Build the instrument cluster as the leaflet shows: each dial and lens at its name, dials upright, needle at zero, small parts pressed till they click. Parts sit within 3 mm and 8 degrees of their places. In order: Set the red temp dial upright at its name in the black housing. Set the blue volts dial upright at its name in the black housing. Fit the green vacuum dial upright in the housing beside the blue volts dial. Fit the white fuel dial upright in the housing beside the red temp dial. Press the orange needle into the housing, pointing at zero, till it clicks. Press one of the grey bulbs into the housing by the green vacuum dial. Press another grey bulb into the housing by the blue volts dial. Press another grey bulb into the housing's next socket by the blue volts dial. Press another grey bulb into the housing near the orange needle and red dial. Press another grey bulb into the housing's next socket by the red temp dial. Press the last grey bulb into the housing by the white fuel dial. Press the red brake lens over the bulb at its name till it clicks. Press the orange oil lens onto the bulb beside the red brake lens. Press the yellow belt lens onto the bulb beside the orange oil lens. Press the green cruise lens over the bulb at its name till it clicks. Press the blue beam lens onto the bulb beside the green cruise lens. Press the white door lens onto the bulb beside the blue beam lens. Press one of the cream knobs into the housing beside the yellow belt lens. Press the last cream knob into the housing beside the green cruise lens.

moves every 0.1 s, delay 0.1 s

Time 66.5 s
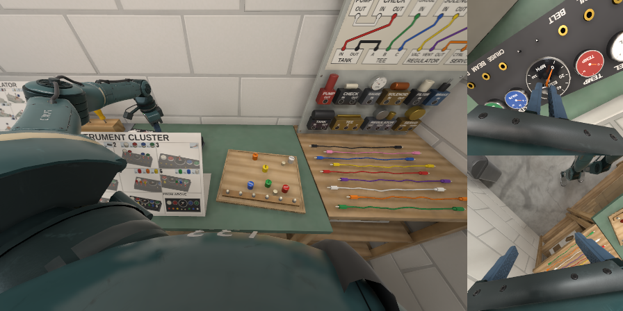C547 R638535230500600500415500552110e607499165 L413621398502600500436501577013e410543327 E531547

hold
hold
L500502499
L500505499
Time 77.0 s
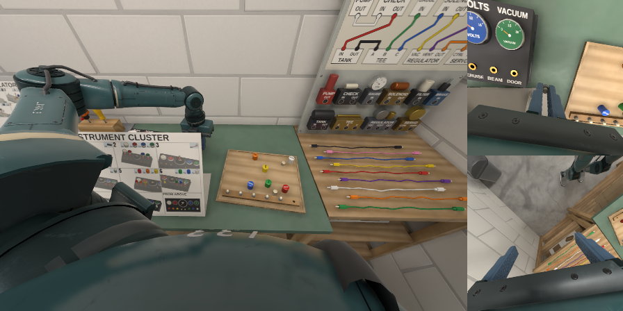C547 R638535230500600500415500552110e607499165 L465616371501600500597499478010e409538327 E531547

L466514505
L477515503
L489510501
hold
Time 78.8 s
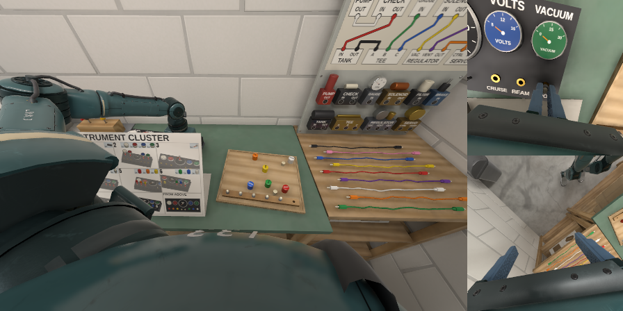C547 R638535230500600500415500552110e607499165 L449627374500600500598500478010e404540323 E531547

L499511499
L499515499
L499517499
L499518500
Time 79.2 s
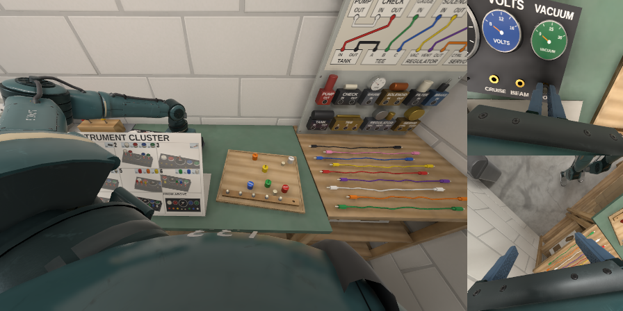C547 R638535230500600501415499552110e607499166 L449628374501600501598500478011e404541324 E531547

hold
L499512500
L499505499
L499501500
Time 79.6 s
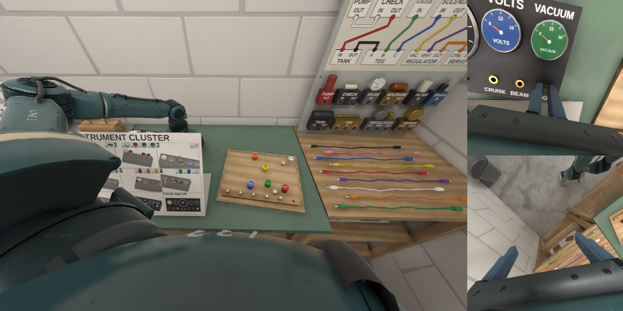C547 R638535230500600501415499552110e607499166 L449628375501600501598500478011e404541324 E531547

L500497500
L500496500
hold
hold
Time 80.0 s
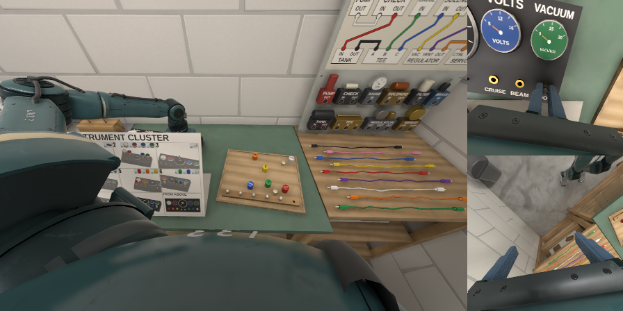C547 R638535230500600500415500552110e607499165 L449628373501600500597500478011e404541322 E531547

L500496500500500500510
L500496500500500500509
hold
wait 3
L499499499
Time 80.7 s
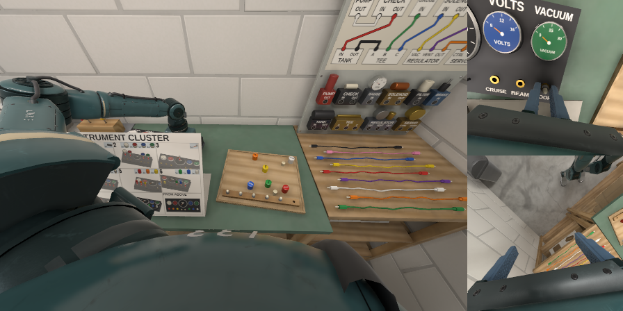C547 R638535230500600500415500552110e607499165 L449627374501600501598499478020e404541323 E531547

L500489499
L503478501
L514479506500499501500
L528486512500498501505
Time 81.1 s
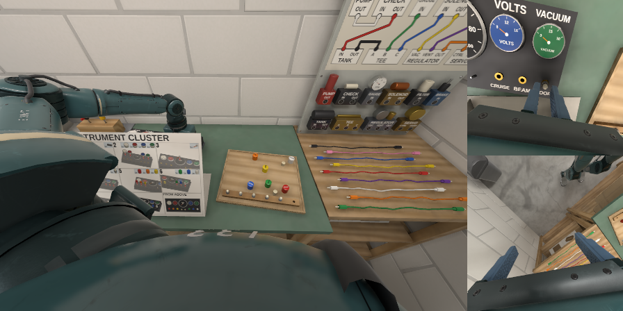C547 R638535230500600500415500552110e607499165 L449622374501600500598499478020e402540322 E531547

L543492517500497500500e531495525
L551495517500496500500
L554495514500495500500
L555497510500495500500
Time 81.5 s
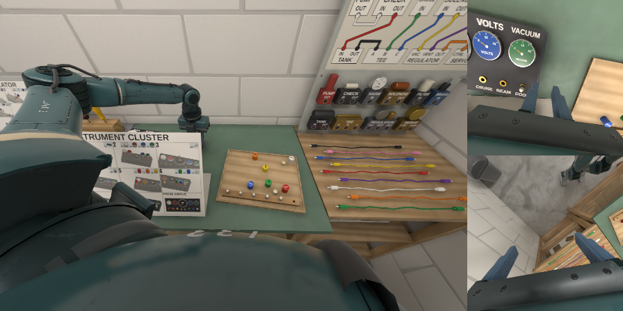C547 R638534230500600500415500552110e607499165 L465617380500600500598500482025e414538330 E531547

L557498506500496500500
L557499501500496500500e544499515
L556500495501496500500
L555499490501496500500
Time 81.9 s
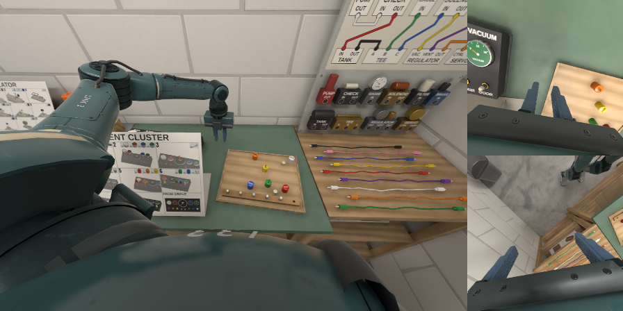C547 R638534230500600500415500552110e607499165 L489616383500600500599500489025e433538339 E531547

L554500483500496499500
L552501477500496499500
L548502471500496500500e534498502
L545502467500496500500
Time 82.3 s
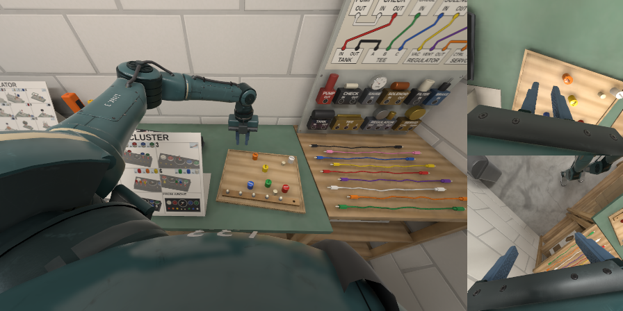C547 R638534230500600500415500552110e607499165 L513616376500600500600500495025e449540341 E531547

L541503462500496499500
L537505456500496500500
L532505454500496500500e523501498
L528506451500495500500e522499497
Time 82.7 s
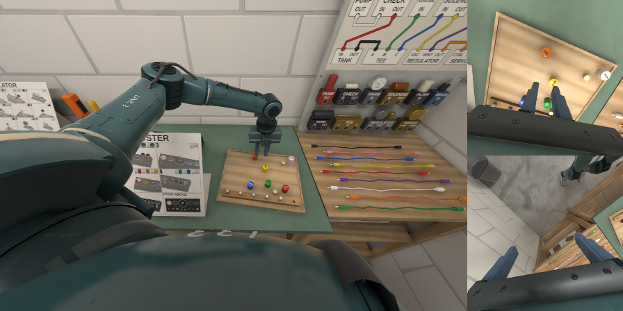C547 R638535230500600500415500552110e607499165 L530618360500600500600500501025e462540341 E531547

L523508449500495500500e520499497
Re500499500 L520510448500496499500
L515513450499496500500
L511513455499496500500
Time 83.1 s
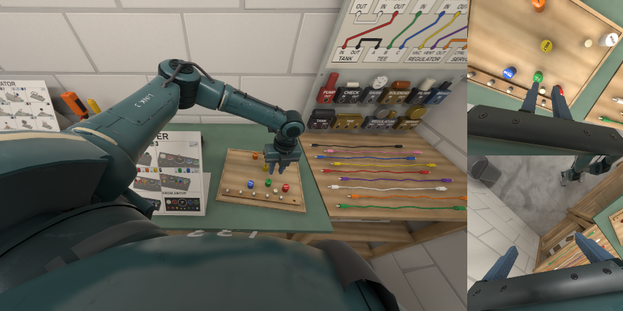C547 R638534230500600500415500552110e607498165 L541620338500600501600500507025e471538340 E531547

L506518466500497500500
L504517477500498500500
L501512488
hold
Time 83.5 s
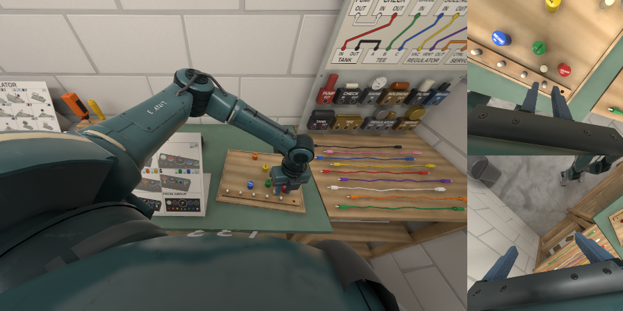C547 R638534230500600500415500552110e607498165 L544628323500600501599500512025e477543338 E531547

hold
hold
L500508501
L500516501
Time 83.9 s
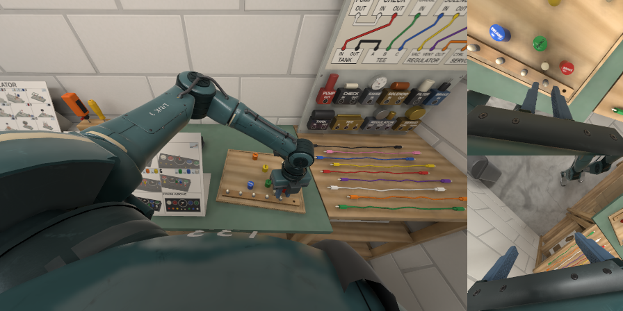C547 R638534230500600500415500552110e607498165 L544629323500600500599500512025e478543338 E531547

L500517500
L501511500
L500506500
L500503500
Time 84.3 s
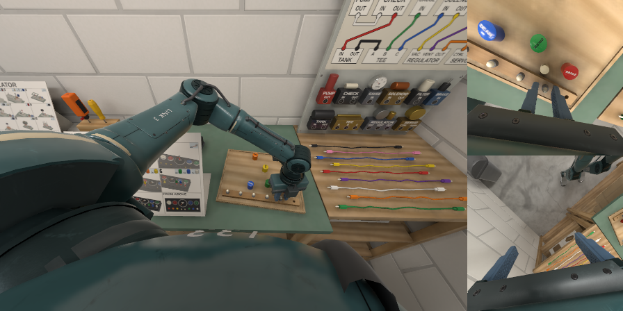C547 R638534230500600500415500552110e607498165 L544635323499600500599501512025e479547337 E531547

hold
hold
L500500500500500500475
hold
hold
